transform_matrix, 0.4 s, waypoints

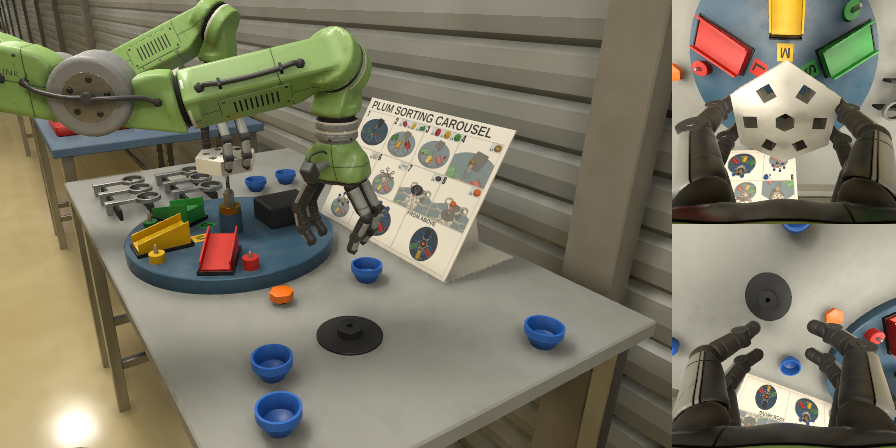R 560 -378 153, 0 0 -100, -53 85 0, 51, tips 19 -33 147, 18 34 147, -18 34 146, -18 -34 147. L 535 -2 193, 0 0 -100, 0 100 0, 102, tips 18 60 148, 18 -58 147, -18 -58 147, -18 60 147. Base. Camera 159 -1019 489, 49 78 -39, 85 -53 0
right matrix: -0.847 -0.532 0.002 0.560 -0.532 0.847 0.003 -0.378 -0.003 0.002 -1.000 0.153; gripper: 0.051; thumb: 0.019 -0.033 0.147; index: 0.018 0.034 0.147; middle: -0.018 0.034 0.146; ring: -0.018 -0.034 0.147
left matrix: -1.000 0.005 0.000 0.535 0.005 1.000 0.003 -0.002 0.000 0.003 -1.000 0.193; gripper: 0.102; thumb: 0.018 0.060 0.148; index: 0.018 -0.058 0.147; middle: -0.018 -0.058 0.147; ring: -0.018 0.060 0.147
base: 0.000 0.000 0.000

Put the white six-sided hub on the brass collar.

right matrix: -0.847 -0.532 0.002 0.560 -0.532 0.847 0.002 -0.378 -0.003 0.001 -1.000 0.153; middle: -0.018 0.033 0.146
left matrix: -1.000 0.005 0.002 0.534 0.005 1.000 0.001 -0.002 -0.002 0.001 -1.000 0.165; gripper: 0.086; thumb: 0.018 0.037 0.149; index: 0.018 -0.019 0.144; middle: -0.018 -0.019 0.145; ring: -0.018 0.017 0.145
